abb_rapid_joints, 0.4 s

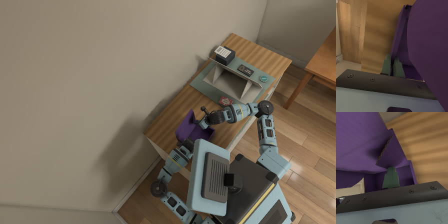R joints 120 54 -73 119 73 -71 60, 563 -179 147, 55 32 -77, 19 -95 -25, 0. L joints 125 11 -86 97 92 -93 97, 460 -18 60, 0 0 -100, 19 -98 0, 9. Torso joints 320. Base. Camera 122 207 1562, 41 -20 -89, -68 -72 -16
T_ROB_R: MoveAbsJ [119.9,53.9,-72.8,119.0,72.6,-71.4,60.4], vmax, fine, tool0;
T_ROB_R: g_MoveTo 0.0;
T_ROB_L: MoveAbsJ [124.9,11.1,-86.5,97.4,92.5,-93.5,97.1], vmax, fine, tool0;
T_ROB_L: g_MoveTo 8.8;
Set_torso [320.1];
Set_base [0.0,0.0,0.0];

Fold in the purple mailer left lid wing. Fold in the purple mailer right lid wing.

T_ROB_R: MoveAbsJ [117.8,61.1,-69.7,116.5,87.2,-69.4,51.2], vmax, fine, tool0;
T_ROB_R: g_MoveTo 0.2;
T_ROB_L: MoveAbsJ [124.6,11.1,-86.6,97.4,92.3,-93.3,96.7], vmax, fine, tool0;
T_ROB_L: g_MoveTo 0.0;
Set_torso [322.1];
Set_base [-0.1,0.0,0.0];
